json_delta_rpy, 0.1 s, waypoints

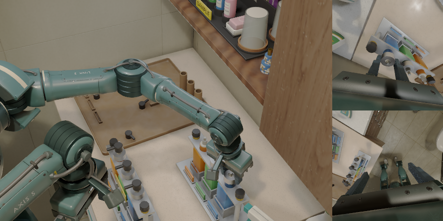R 416 -9 353, 0 0 -100, 0 -100 0, 110. L 603 361 154, 9 21 -97, -93 37 0, 36. Base. Camera 750 -380 1063, -30 67 -67, 92 39 -2

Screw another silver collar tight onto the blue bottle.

{"right": {"position": {"x": 0.1, "y": 0.1, "z": -0.1}}, "left": {"position": {"x": 1.0, "y": 1.3, "z": -1.9}, "rotation": {"roll": -4.2, "pitch": 1.6, "yaw": -0.1}, "grip": 0.23}, "base": {"forward": 0.1, "left": 0.0, "turn_left": 0.0}}
